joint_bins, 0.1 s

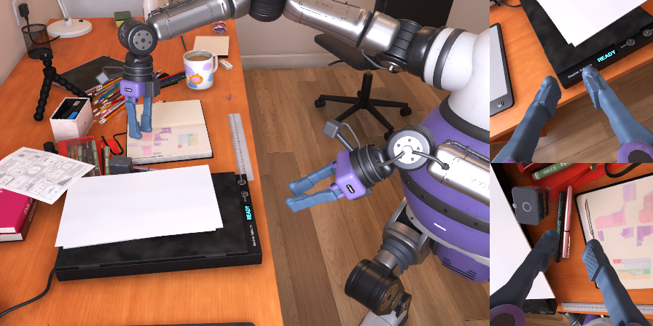R joints -50 117 30 57 124 -72 -130, 515 -646 101, 17 7 -98, -92 -35 -18, 30. L joints 81 3 -78 87 57 -51 29, 524 -199 148, 41 -70 -58, -87 -50 0, 28. Torso joints 66. Camera 1095 172 694, -62 -53 -58, -65 76 0

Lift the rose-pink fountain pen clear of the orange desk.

118 131 133 116 135 126 111 76 127 127 128 126 131 134 120 71 128
